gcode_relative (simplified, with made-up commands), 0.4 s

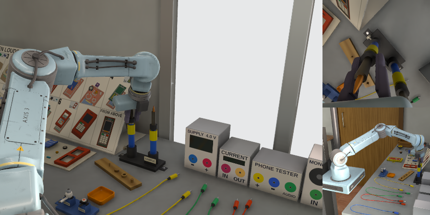R 671 222 150, 17 30 -94, 86 -51 0, 22. Camera -170 -381 568, 80 48 -35, 52 -85 2

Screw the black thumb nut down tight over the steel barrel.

G91 G1 X-8.4 Y-2.6 Z0.8 A0.0 B-0.3 C-41.6 S12.6
